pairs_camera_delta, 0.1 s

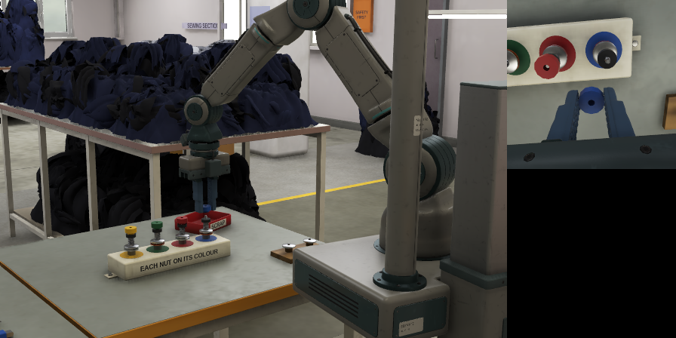R -111 85 1653, 1 98 21, 79 -13 60, 25. Base. Camera 1373, 0 -98 -21

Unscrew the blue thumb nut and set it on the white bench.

position x=+2 y=+26 z=-43 rotation rx=-0.1 ry=+0.0 rz=-0.1 grip=-25 | base forward=+0 left=+0 turn_left=+0.0
